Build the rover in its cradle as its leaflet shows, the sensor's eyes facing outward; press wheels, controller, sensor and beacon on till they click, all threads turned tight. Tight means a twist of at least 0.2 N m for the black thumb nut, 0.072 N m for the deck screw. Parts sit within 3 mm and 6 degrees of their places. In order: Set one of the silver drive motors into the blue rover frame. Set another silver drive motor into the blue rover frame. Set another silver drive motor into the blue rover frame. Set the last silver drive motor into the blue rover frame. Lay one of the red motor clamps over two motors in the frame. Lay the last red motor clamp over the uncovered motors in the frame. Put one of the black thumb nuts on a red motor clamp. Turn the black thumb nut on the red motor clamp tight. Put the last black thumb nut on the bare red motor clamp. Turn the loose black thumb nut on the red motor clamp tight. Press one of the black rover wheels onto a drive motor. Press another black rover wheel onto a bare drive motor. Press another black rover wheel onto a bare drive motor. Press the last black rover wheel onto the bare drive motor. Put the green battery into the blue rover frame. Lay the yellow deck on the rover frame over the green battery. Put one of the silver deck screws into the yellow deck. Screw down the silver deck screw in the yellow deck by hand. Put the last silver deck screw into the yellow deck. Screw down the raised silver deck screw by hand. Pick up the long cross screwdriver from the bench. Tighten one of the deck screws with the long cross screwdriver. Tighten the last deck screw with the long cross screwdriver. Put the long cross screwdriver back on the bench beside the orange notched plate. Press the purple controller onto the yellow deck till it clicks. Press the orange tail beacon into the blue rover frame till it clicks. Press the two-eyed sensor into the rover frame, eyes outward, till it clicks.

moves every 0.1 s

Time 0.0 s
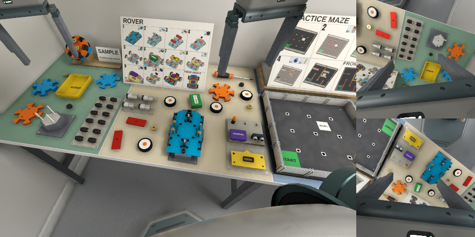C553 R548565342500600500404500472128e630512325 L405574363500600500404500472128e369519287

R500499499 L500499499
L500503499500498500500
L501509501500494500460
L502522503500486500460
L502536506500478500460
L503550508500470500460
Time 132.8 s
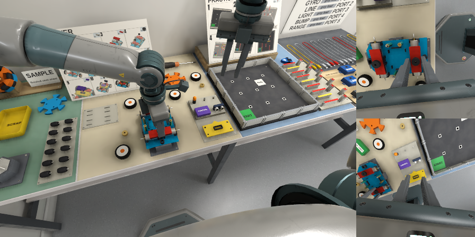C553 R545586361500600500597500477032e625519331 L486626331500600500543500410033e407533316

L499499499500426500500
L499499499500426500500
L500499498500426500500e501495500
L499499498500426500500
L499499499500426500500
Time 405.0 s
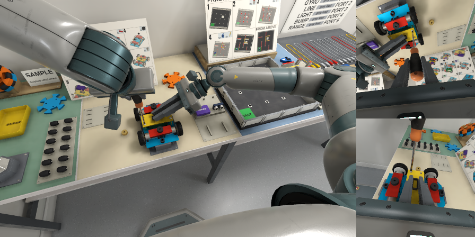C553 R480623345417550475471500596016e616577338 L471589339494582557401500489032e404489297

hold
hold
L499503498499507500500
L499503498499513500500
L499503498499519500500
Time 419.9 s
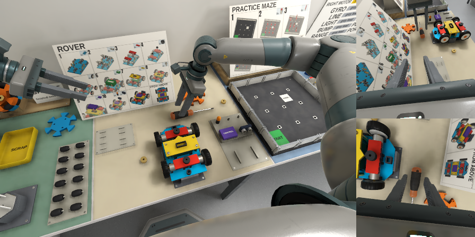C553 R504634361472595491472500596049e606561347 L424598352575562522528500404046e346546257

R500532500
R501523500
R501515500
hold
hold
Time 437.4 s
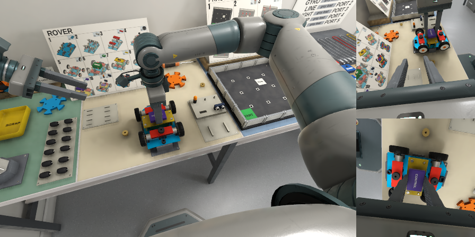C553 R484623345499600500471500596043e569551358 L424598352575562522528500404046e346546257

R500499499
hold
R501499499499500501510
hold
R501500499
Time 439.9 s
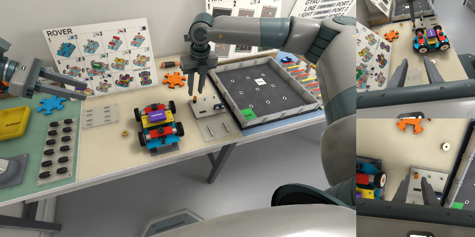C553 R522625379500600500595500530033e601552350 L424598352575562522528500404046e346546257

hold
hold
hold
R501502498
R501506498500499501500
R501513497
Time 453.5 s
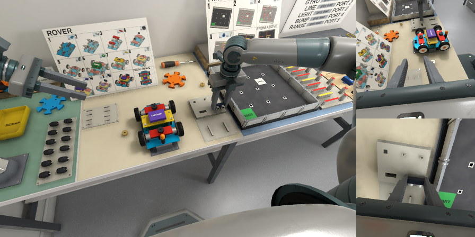C553 R548637370500600500596500529045e625556336 L424598352575562522528500404046e346546257

R500483499e500490501
R499477499500499500500
R496472499500495500500
R487470499500484500500
R477471498500471500500
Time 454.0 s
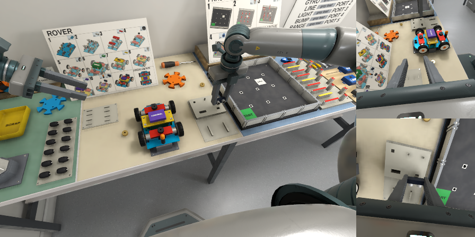C553 R546628370500600500593500538045e625552337 L424598352575562522528500404046e346546257

R464477498500455500500
R454482497500442500500e462493525
R447486497500434500500e457492527
R444488496501430500500e452492527
R444489496501428501500
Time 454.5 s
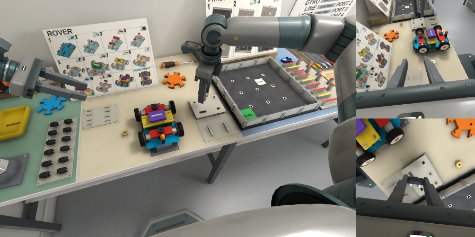C553 R527622369500600500534500594045e611548346 L424598352575562522528500404046e346546257

R444489496500428501500
R444489496500428501500
R444490497500428500500
R444491497501428500500e445496517
R444492496501428500500e444496515
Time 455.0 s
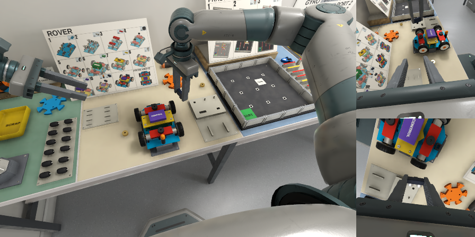C553 R504618368500600500438500578045e590547354 L424598352575562522528500404046e346546257

R444494496501428501500e445497512
R445496496500428501500e444499510
R448500496500431501500
R452504497501437500500
R463511497501451500500
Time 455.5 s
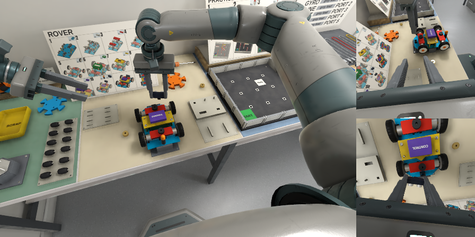C553 R482619367500600500400500494045e569547358 L424599352575562522528500404046e346546257

R475517498501466500500
R487518499500481501500
R495515500
R499509499
hold
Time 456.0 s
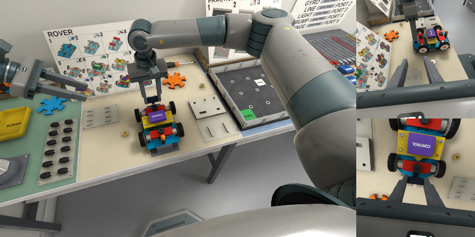C553 R477625366499600500404499471045e562551358 L424599352575562522528500404046e346546257

hold
hold
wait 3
R501500500501500499500
R502501500
R502503500
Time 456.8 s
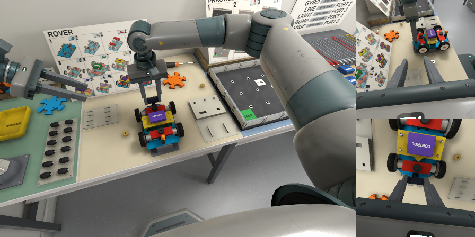C553 R477625366500600501404500471045e562551358 L424599352575562522528500404046e346546257

R502506500
R502509499
R501510499
R501510499
R501508499
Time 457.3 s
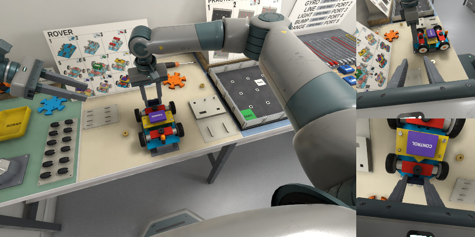C553 R477629366500600501404501471045e562553358 L424599352575562522528500404046e346546257

R501506500
hold
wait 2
R501503500
R501506500
R501510500
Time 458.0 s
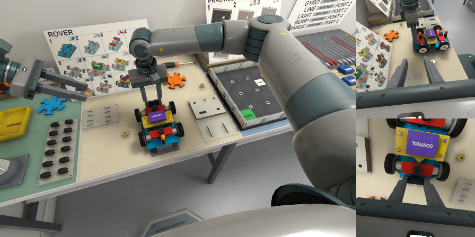C553 R477630367500600501404500471045e561554358 L424599352575562522528500404046e346546257

R501514500
R501516500
R501518500
hold
hold
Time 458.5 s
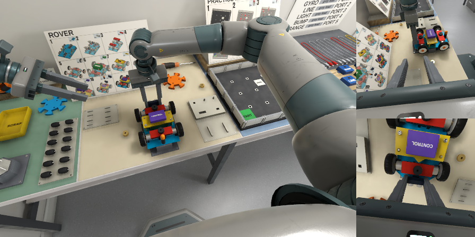C553 R477631368500600501404500471045e561555359 L424599353575562522528500404046e346547258

hold
R502514500
R502511500
R501505500
R501500500
R501498500
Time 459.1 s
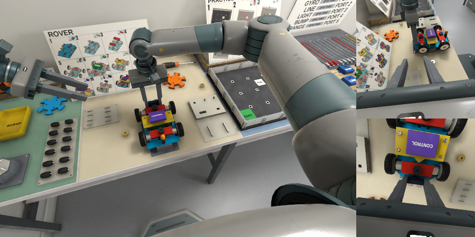C553 R477630367500600500404500471045e561555358 L424599353575562522528500404046e346546258

R501496500
R501495500
hold
hold
R501497499
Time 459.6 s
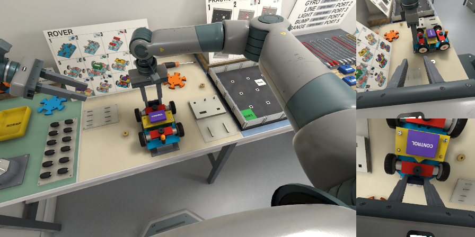C553 R477630366500600501404500471045e562554358 L424599352575562522528500404046e346546257

R501499499
hold
R501500499500500500510
hold
hold
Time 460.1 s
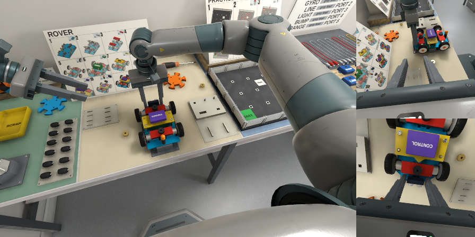C553 R477630366500600501404500471055e562554358 L424599352575562522528500404046e346546257

hold
R501499499
R501497499
R501493499
R501487499
R502481499
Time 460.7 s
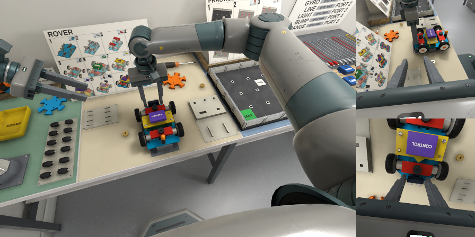C553 R477628366500600501404500471055e562553358 L424599352575562522528500404046e346546257

R506475500
R512471500
R525466500
R537462500
R549458501
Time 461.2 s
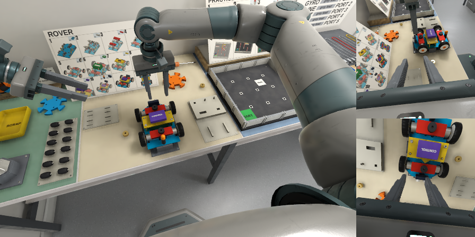C553 R485615367500600501404500471055e568547358 L424599352575562522528500404046e346546257

R555457501e550476492
R556458501e549477490
R552462501e546478488
R541470500e535485490
R530479500
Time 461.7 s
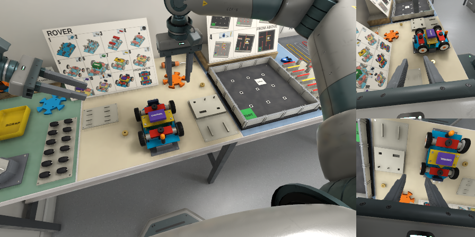C553 R505599368500600501404500471055e588537354 L424598352575562522528500404046e346546257

R517487499
R508494500
hold
hold
hold
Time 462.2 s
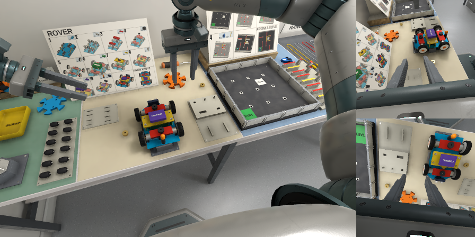C553 R508597368500600501404500471055e592535353 L424598352575562522528500404046e346546257

hold
hold
hold
hold
hold
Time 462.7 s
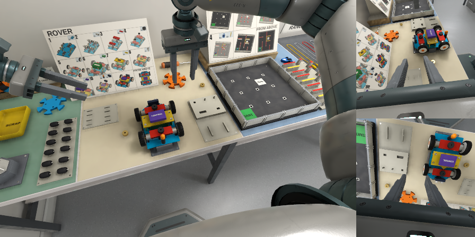C553 R508597368500600501404500471055e592535353 L424598352575562522528500404046e346546257

done
